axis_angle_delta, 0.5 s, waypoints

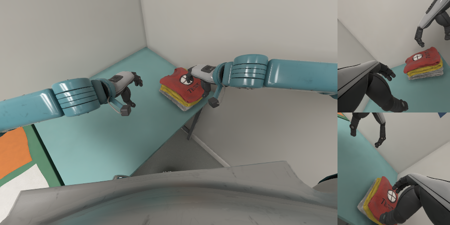R 446 -150 193, 20 -5 -98, 85 51 15, 70, tips 15 4 124, 21 89 125, 4 89 125. L 431 83 202, 19 -18 -96, -93 29 -23, 70, tips 15 -4 124, 21 -89 126, 4 -89 125. Base. Head -6 60. Camera 124 -7 577, 50 -5 -87, -10 -99 0

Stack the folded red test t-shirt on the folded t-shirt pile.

right position: -2.4 3.2 -0.5; rotation: 0.05 0.29 -0.95 7.0; gripper: 7.0; thumb: 0.0 0.0 0.0; index: 0.0 0.0 0.0; middle: 0.0 0.0 0.0
left position: -0.2 9.2 0.1; rotation: 0.35 0.20 -0.92 13.9; thumb: 0.0 0.0 0.0; index: 0.0 0.0 0.0; middle: 0.0 0.1 0.0
base: -0.2 0.1 0.0
